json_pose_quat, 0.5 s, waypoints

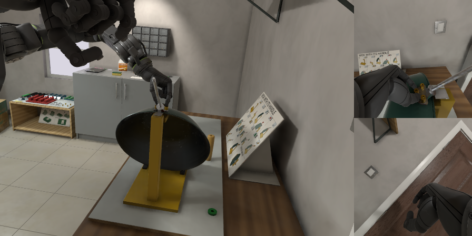R 602 -278 510, 64 0 -77, 77 0 64, 11, tips 14 23 91, 14 56 92, 5 36 62, -8 34 55, -17 33 50. L 564 216 316, 20 -49 -85, -92 -38 0, 4, tips 11 -27 105, 13 -51 106, 5 -37 62, -8 -34 54, -18 -33 49. Base. Camera 701 -532 538, -11 94 -33, 99 15 8
{"right": {"position": [0.602, -0.278, 0.510], "rotation": [0.242, 0.665, 0.665, 0.239], "gripper": 0.011, "thumb": [0.014, 0.023, 0.091], "index": [0.014, 0.056, 0.092], "middle": [0.005, 0.036, 0.062], "ring": [-0.008, 0.034, 0.055], "little": [-0.017, 0.033, 0.050]}, "left": {"position": [0.564, 0.216, 0.316], "rotation": [0.155, 0.799, -0.534, 0.229], "gripper": 0.004, "thumb": [0.011, -0.027, 0.105], "index": [0.013, -0.051, 0.106], "middle": [0.005, -0.037, 0.062], "ring": [-0.008, -0.034, 0.054], "little": [-0.018, -0.033, 0.049]}, "base": [0.000, 0.000, 0.000]}

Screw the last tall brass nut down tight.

{"right": {"position": [0.602, -0.279, 0.509], "index": [0.015, 0.055, 0.092], "little": [-0.018, 0.033, 0.050]}, "left": {"position": [0.564, 0.216, 0.313], "rotation": [0.178, 0.742, -0.611, 0.208], "gripper": 0.000, "thumb": [0.013, -0.036, 0.102], "index": [0.015, -0.038, 0.103], "middle": [0.005, -0.036, 0.059], "ring": [-0.008, -0.034, 0.052], "little": [-0.017, -0.032, 0.048]}}
